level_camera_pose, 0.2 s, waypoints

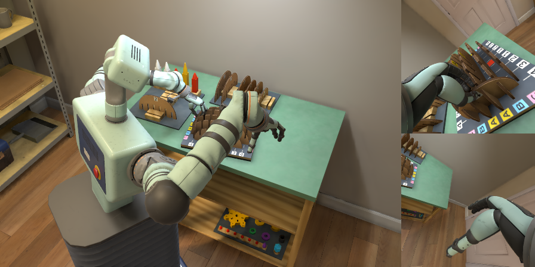R 174 717 759, 0 100 0, 84 0 55, 81, tips 13 -10 103, 18 89 104, 3 90 105. L -14 1088 1344, 12 99 -5, -97 13 21, 10, tips 13 -30 103, 20 -51 104, 3 -53 105. Base. Camera 1190, 0 67 74, 100 0 0
R544679440500600500584500555081t500500500i500500500m500500500 L497772586512599495403513521010t500500500i500500500m500500500 B500500500

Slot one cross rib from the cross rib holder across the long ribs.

L497763586512599495403513520011i500498500m499498500
